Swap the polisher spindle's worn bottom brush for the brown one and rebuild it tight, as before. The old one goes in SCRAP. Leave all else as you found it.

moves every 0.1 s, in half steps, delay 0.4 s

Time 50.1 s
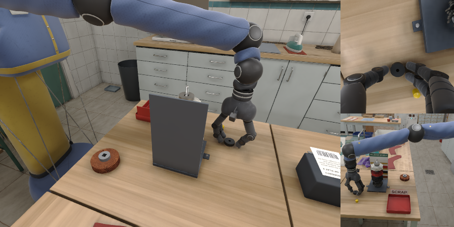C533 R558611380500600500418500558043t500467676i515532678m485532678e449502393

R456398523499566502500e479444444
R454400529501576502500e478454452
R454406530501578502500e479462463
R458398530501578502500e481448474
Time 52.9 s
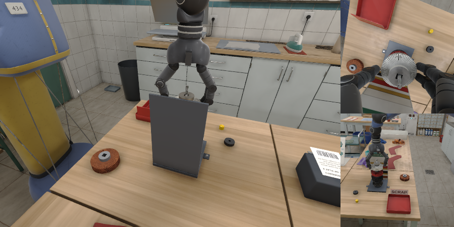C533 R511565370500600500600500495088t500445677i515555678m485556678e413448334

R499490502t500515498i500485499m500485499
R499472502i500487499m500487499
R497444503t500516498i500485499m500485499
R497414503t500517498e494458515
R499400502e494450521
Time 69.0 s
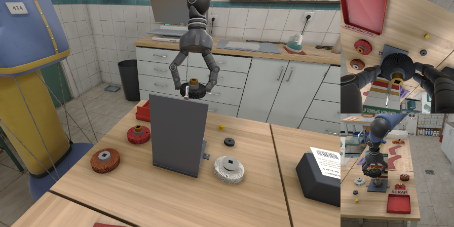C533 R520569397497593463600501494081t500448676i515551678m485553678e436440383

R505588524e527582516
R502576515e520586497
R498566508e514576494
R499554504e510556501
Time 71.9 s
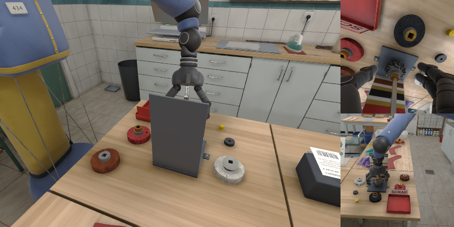C533 R513593382498593464600500495100t500438677i515561678m485560678e435455367

R497512489t500511500i500489500m500489500e500530485
R497504497i500489500
Rt500508500i500495500m500495500
R499500504t500493500i500500499m500499500
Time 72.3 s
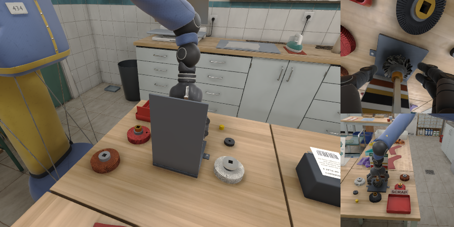C533 R512601372498593464600500494099t500439677i515560678m485559678e435461361

Rt500499500i500497500m500495500
Rt500506500i500492500m500491500
Rt500512499i500489499m500488499
hold
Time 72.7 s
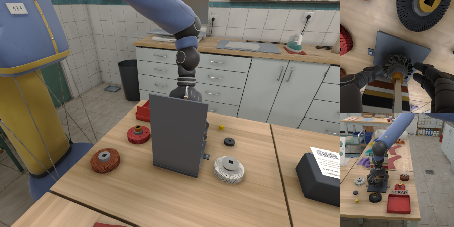C533 R512603372498593463600500494085t500446677i515553678m485554678e434463360

R496494501t500514499i500487499m500485499
R495476503
R497454503t500513499i500487499
R497422503e489458501
R498402501e485446502
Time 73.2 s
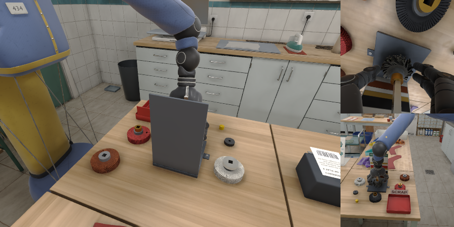C533 R512603372498593463600500495082t500447677i515550678m485552678e434463360

R498390501e483444501
R498388501e482446503
R498388501e483446508
R498390501e483446510
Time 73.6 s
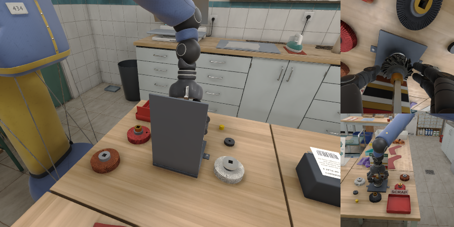C533 R512591372499593463600499495081t500447677i515549678m485551678e431453359

R499390504e482448512
R499388504e482436526
R499392504e481428538
R498400508e484440535
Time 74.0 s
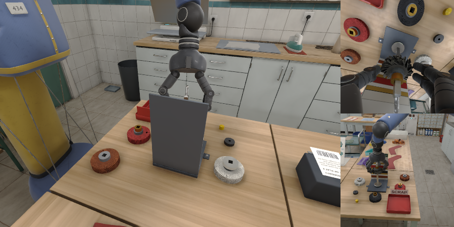C533 R512568372499593464600500495081t500447677i515549678m485551678e426439359

R490428522499496502500
R480460540499492502500
R469492564500488500500
R461514587500484500500e504494514
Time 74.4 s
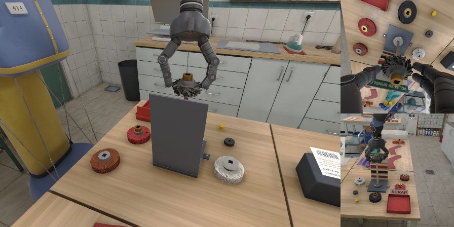C533 R512545372499593464600499495081t500446677i515549678m485551678e420423364

R457530592498482501500e510500517
R457536594500482500500e514506516
R456550587502480501500e517516513
R461560578502480501500e523526513
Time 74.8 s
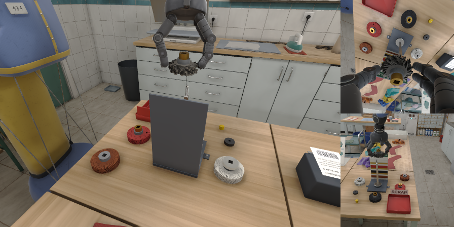C533 R507539382501593464600500502081t500446677i515549678m485551678e417419366

R466572569502482501500e530536513
R467580565502482501500e535542516
R468582562500482500500e534544518
R468582560500480500500e536548521
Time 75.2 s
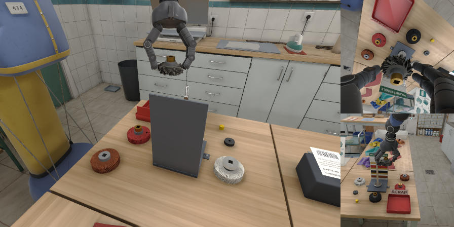C533 R498549401507593463599500517081t500446677i515549678m485551678e420420369

R470582562502480501500e538562511
R470582560502482501500e539568509
R472584552502484501500e537566517
R477580545500486500500e533558522
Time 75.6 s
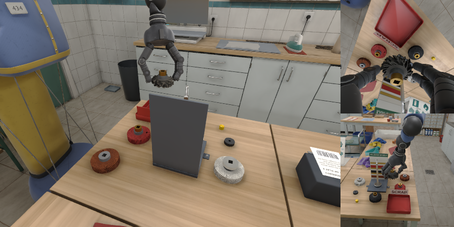C533 R491567414511593464595500530081t500446677i515549678m485551678e428429375

R483562529500490500500e525548513
R492544512e517536507
R497520503
hold
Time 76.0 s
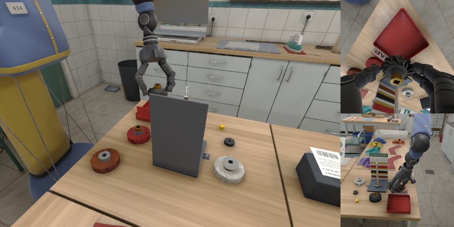C533 R485586426515593467590500543081t500446677i515549678m485551678e436442379

hold
R501510504501502498500
R503528505
R503542505500502500500
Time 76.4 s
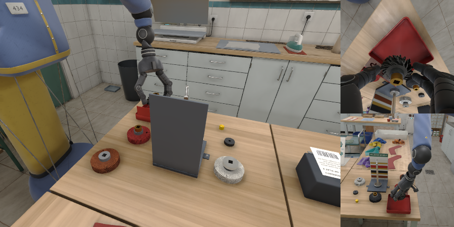C533 R484594428516593467589501545081t500446677i515549678m485551678e438446381

R501548502
R499544502e514554494
R498534501e510560480
R497524503e507548483
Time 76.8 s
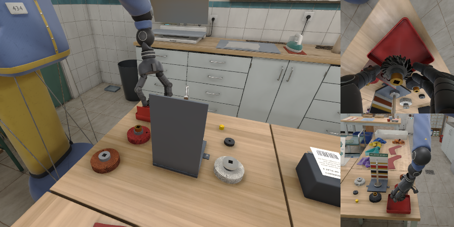C533 R484599429517593467590500544081t500446677i515549678m485551678e440451381

R497516503t500511499i500491499m500490499
Rt500504500i500497500m500497500
R498498501t500499500i500501500m500501500
R498498501t500498500i500503500m500503500
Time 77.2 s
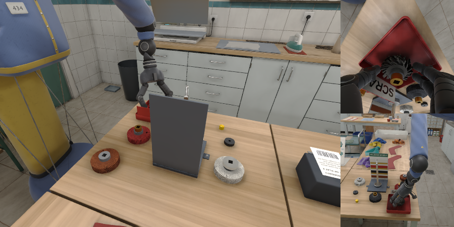C533 R484608429516593467590500544081t500446677i515549678m485551678e442461379

Rt500497500i500504500m500504500
Rt500497500i500505500m500504500
Rt500497500i500508500m500504500
R499496502t500499500i500508500
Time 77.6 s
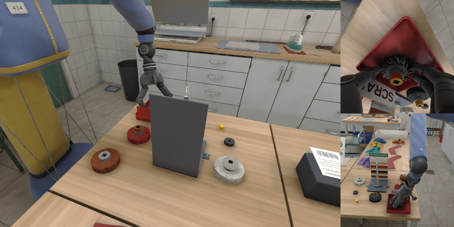C533 R484609429517593467590499544084t500444677i515549678m485552678e442462379

R499482502i500507500
R499466502t500501500i500502500
R498456501505500504500i500499500
R498456499513500506500t500505500i500495500m500496500
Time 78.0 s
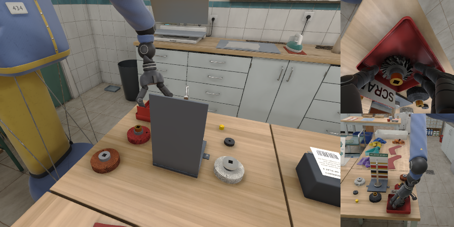C533 R484609429516593467590500544093t500441677i515557678m485556678e442462379

R500460494524500511500t500512500i500488500m500489500
R500468492533500516500i500488500m500489500e456496406
R502472492536500519500t500511500i500488500m500488500
R502480492537500517500t500511500i500488500m500488500
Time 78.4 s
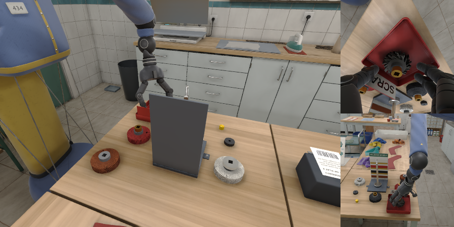C533 R484601429515595471590500544092t500442677i515557678m485556678e439457373

R501498496526500512500t500512500i500488500m500488500
R498516499t500512500i500488500m500488500
R498524506t500502500i500499500m500498500
R499524504t500506499i500496500m500495499
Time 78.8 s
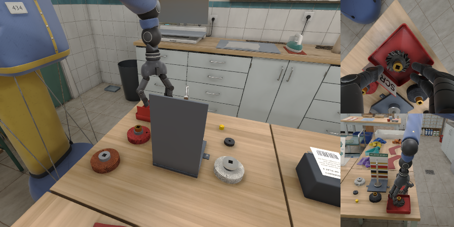C533 R484596427502600496590500545063t500457677i515543678m485542678e430458353

R498514501t500507500i500493500m500493500
Rt500512500i500488500m500487500
R498500501t500511500i500488500m500488500
R499500502t500505500i500490500m500494500
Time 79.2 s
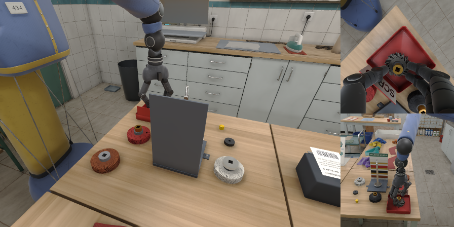C533 R485601427500600500589500545046t500466677i515535678m485533678e429462351

Rt500504500i500495500m500496500
Rt500502499i500499499m500498499
Rt500507498i500498499m500494498
Rt500511496i500494498m500491497
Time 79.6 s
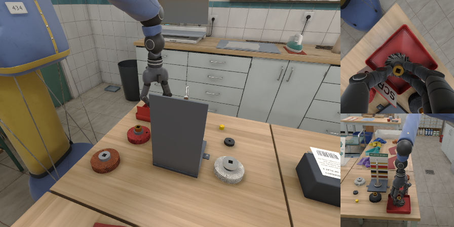C533 R484602427500600500590500545021t500478677i515521678m485521678e429463350

Rt500512496i500492498m500491497
R499480502t500509497i500493498
R498462499e492478498
R489446487500504500500m500491497e481468486
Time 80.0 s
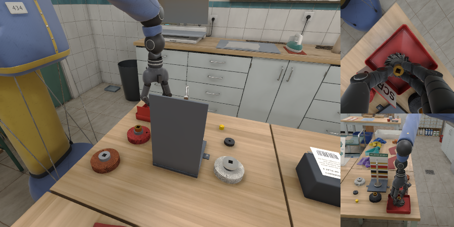C533 R484602427500600500590500545018t500480676i515520678m485520678e429463351

R479440471500506500500t500509496i500493497e469464470
R469444448500510500500t500510496i500492497m500490497
R462452429500512500500t500512496i500491497m500489497
R457464419500514500500t500512495m500489496
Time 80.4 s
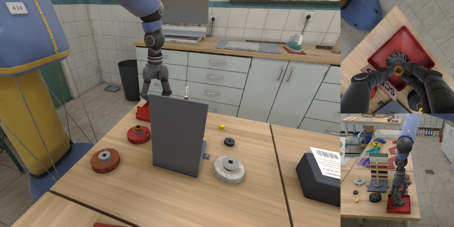C533 R484595426500600500590500544017t500480676i515520678m485519678e427458349

R453474416499514502500e436490432
R453488416499514502500e437496436
R453498416498514501500e437504436
R450508413498514501500e435514436
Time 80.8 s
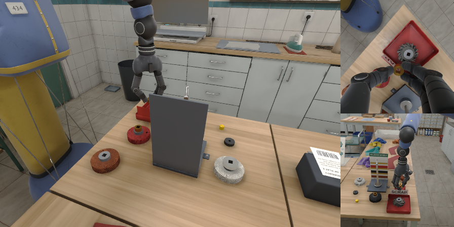C533 R476585411501600500593499536016t500480676i515519678m485519678e415453334

R452510413499514502500e433516437
R452510413500512500500e430516440
R451510415498512499500e427518442
R451510415498514501500e428520446
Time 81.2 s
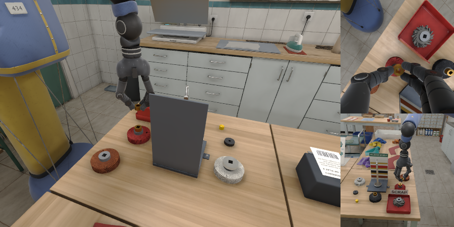C533 R467585391500600500597500526016t500481676i515519678m485519678e401453320

R451510415499514502500e423540443
R453508418500512500500e417552441
R456510423498512499500
R467506441498510501500
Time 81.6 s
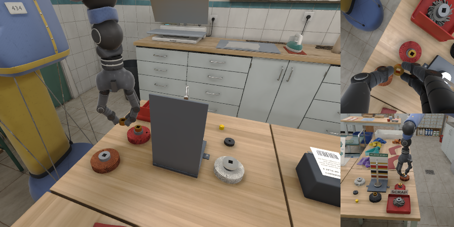C533 R457588372500600500599500516016t500481676i515519678m485519678e385456306

R479502463498506501500
R490498485
hold
hold
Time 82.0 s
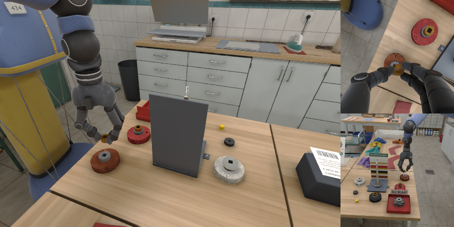C533 R448591355500600500600500507016t500481676i515519678m485519678e369464296

hold
R498510506500504500500
R499522510500508500500
R499534512500510500500
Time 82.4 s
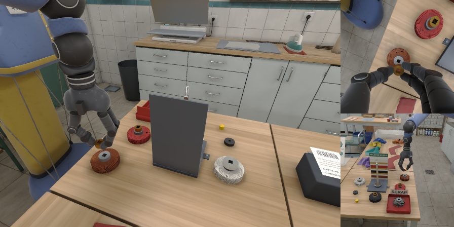C533 R447591353500600500600500506016t500481676i515519678m485519678e367464295

R499538510500510500500
R500532508e510518501
R498522506501502498500e506510502
R497510503
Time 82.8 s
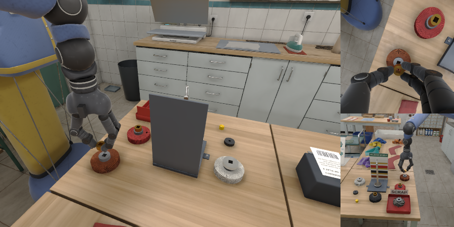C533 R447596354499600500600501501016t500481676i515519678m485519678e369467295

R498500501
hold
hold
R501500502
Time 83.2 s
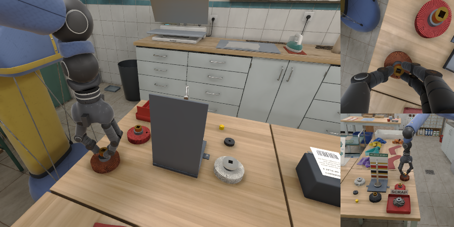C533 R447602355500600500600500498016t500481676i515519678m485519678e371469296

R501502502t500509497i500493498m500492497
R499502502t500503499i500498499m500497499
Rt500499500i500501500m500501500
Rt500498500i500502500m500502500
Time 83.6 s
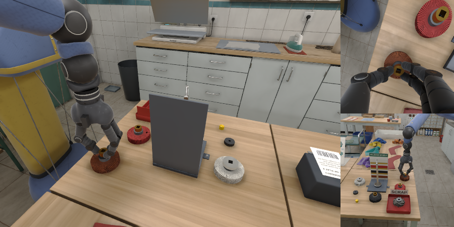C533 R447602355500600500600500498016t500481676i515519678m485519678e371469295

R499496502t500497500i500503500m500503500
Rt500496500i500504500m500504500
Rt500496500i500504500m500505500
Rt500497500m500503500
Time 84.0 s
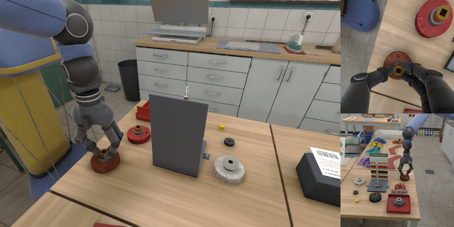C533 R447603354500600500600500498020t500478676i515521678m485521678e371470295

Rt500498500
hold
Rt500495500i500504500m500504500
R499492502t500487500i500512500m500513500
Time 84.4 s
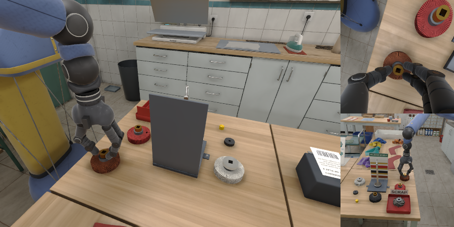C533 R448602354500600500600500498030t500474676i515526678m485526678e371470296

R499488504498500499500t500480500i500520500m500520500
R498488506485500500500t500476500i500525500m500525500
R500492508472498502500t500477500i500524500m500524499
R501492513466498503500
R501494513464498502500e590476557
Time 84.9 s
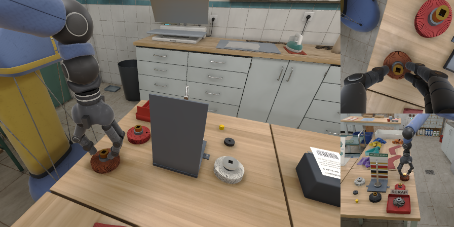C533 R448602354500600500600500498053t500461677i515537678m485537679e371469296

R500494508465498500500m500503500e589478561
R500494508468498501500e584484562
R498494506479498500500e552494538
hold
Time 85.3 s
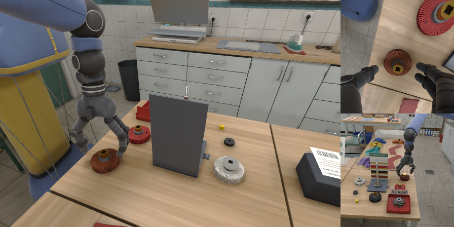C533 R448601355500598478600500499098t500439677i515560678m485560678e386464305

hold
R498516501
R498536501t500502500
R498542501t500505500i500497500m500497500
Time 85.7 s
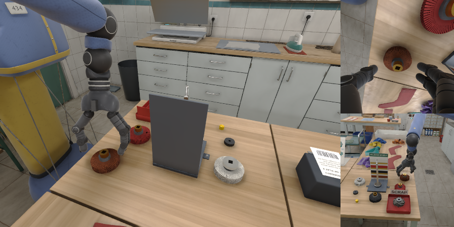C533 R448600356500593463600500500100t500438677i515560678m485561678e397462314

R498536501t500504500m500496500
R497524503t500503500i500495500m500495500
R497510503i500498500m500498500
Rt500499500i500498500m500498500e500500500
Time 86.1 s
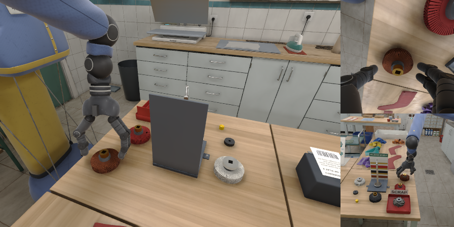C533 R448607355500593463600500500097t500440677i515560678m485560678e399466314

Rt500500501i500497500m500497500
Rt500506500i500493500m500493500
Rt500507500i500493500m500493500
Rt500510499i500492500m500491500
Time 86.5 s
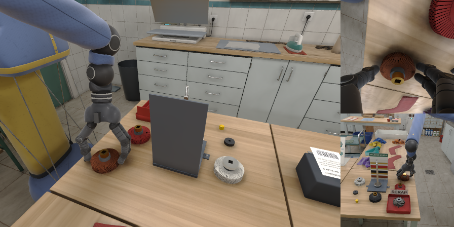C533 R448610356500593463600500500092t500443677i515557678m485557678e400468315

Rt500509500i500492500m500491500
R498486501t500513499i500490499m500488499
R498476501i500490499
R499480504
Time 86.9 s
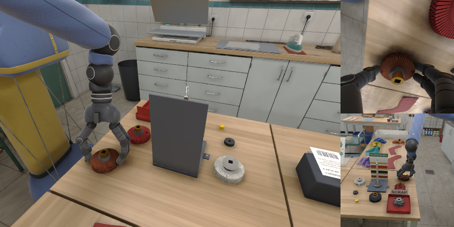C533 R448610356500593463600500500083t500446677i515552678m485552678e400468315

hold
hold
hold
R499476502t500515498i500489499m500488499
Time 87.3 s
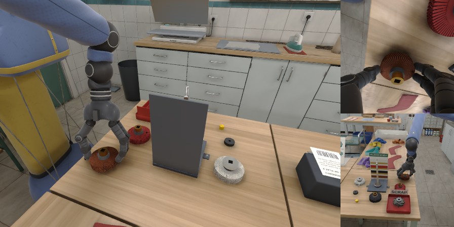C533 R448607355500593463600500500082t500446677i515550678m485551678e399467314

R501450502
R512422510m500487499e490456505
R524406517e498440516
R540404526499502502500e514418539
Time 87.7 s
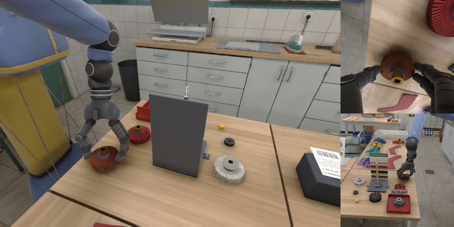C533 R448606355500593463600500500082t500447677i515550678m485551678e399466314

R553406532e521418550
R560408536500504500500e525418559
R558410535e522418562
R557410533498502499500e519434556
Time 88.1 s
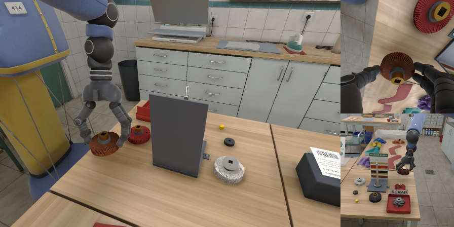C533 R453588359500593464600500500082t500447676i515550678m485551678e399452318

R558410535e518432561
R558412535500502500500e518426570
R560410536e515440565
R564414531500502500500e518462553
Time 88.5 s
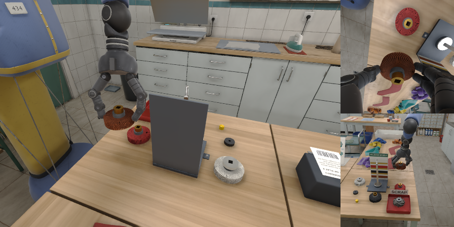C533 R465569366499593463600500498082t500447676i515550678m485551678e403434331

R570420524500504500500e521458566
R582430513e525456578
R591444503e534478570
R598460491499502498500e542506556
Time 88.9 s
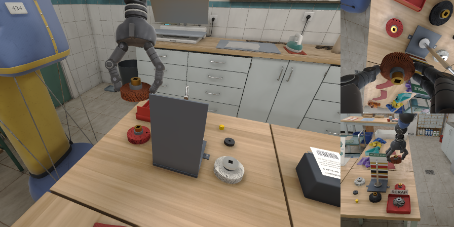C533 R479550373498593463600500497082t500447676i515550678m485551678e406420345

R595476479e547524547
R581496479e547532538
R558510485e540532528
R529524494499500498500
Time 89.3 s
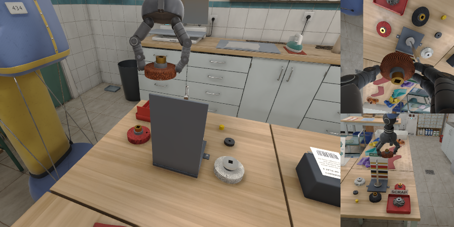C533 R498538375497593464600501494082t500447676i515550678m485551678e412414361

R509530498
R499520502
hold
hold
